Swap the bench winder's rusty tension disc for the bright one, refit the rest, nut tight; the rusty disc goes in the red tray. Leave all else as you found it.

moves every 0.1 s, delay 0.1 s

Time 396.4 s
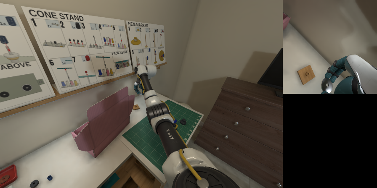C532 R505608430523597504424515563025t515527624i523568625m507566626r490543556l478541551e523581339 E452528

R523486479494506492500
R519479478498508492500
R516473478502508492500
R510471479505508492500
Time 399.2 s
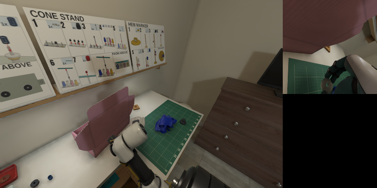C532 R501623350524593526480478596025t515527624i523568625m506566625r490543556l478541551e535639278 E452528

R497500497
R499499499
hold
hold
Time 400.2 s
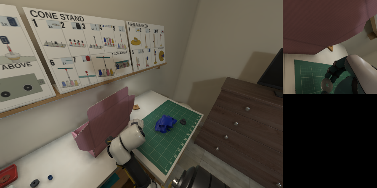C532 R499624349521595525482479596025t515527624i523568625m506566625r490543556l478541551e532640275 E452528

hold
hold
B498502504
B492508515
B484516530
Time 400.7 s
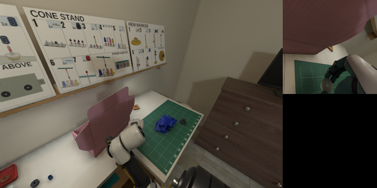C532 R499624349522595524482479596025t515527624i523568625m506566625r490543556l478541551e531640274 E452528

B476524544
R499496494501501500500 B469530555
B464534564
B461536569
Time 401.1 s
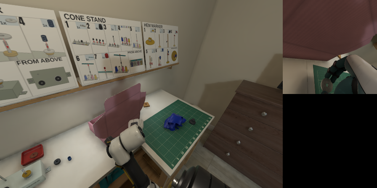C532 R499624348522595524483479596025t515527624i523568625m506566625r490543556l478541551e530640272 E452528

B461536569
Rt499508498i500496499m501496499 B463534566
B468530558
B474525548
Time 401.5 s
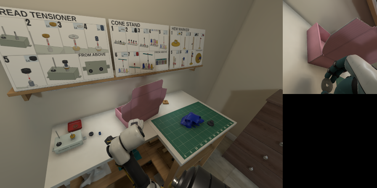C532 R499624349522594525483479596025t515527624i523568625m506566625r490543556l478541551e531640275 E452528

B482518534
B490510519
hold
hold
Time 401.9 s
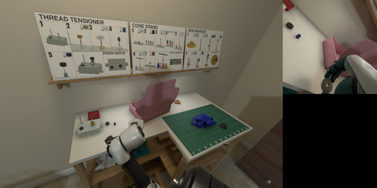C531 R499624350522594525483478596025t514527624i524567625m507566626r490543556l478541551e531640276 E452528

hold
hold
hold
R491495499500498500500t502508498
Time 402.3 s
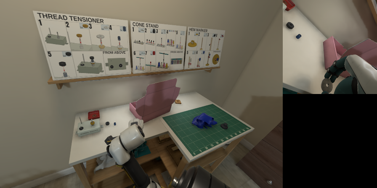C532 R499625349522594524483479596025t514527624i524567625m507566626r490543556l478541551e531640274 E452528

R482494503499496500500
R470492506497492501500
R462490508495488501500
R460488509494485502500
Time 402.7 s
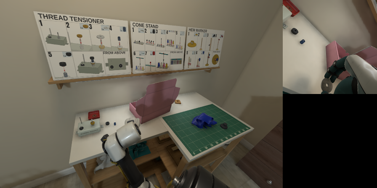C532 R492623350520595524478481596025t515527624i524568625m507566626r490543556l478541551e522640276 E452528

R461488510494483502500
R463489510494483502500
R464490510494483502500
R465490510494483502500
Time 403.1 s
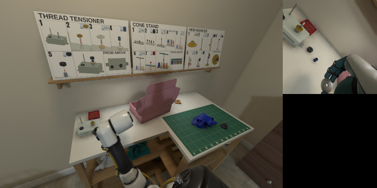C532 R476619355513597519457488589025t515527624i524568625m507566626r490543556l478541551e510636285 E452528

R466491510494483503500
R467491510494483503500
R466492511494483503500
R464492512494483502500
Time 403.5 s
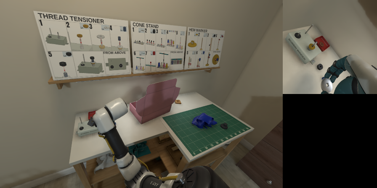C532 R462616359507599512437495577025t515527624i524568625m507566626r490543556l478541551e505630296 E452528

R463493513494483502500
R460493514494484503500
R458495515495485503500
R460497514496488502500
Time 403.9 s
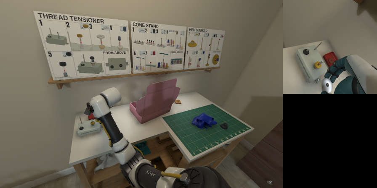C532 R446614364502600504420499560025t515527624i524568625m507566626r490543556l478541551e498621305 E452528

R465501512498493501500
R474504509499497501500
R483505506
R492503502
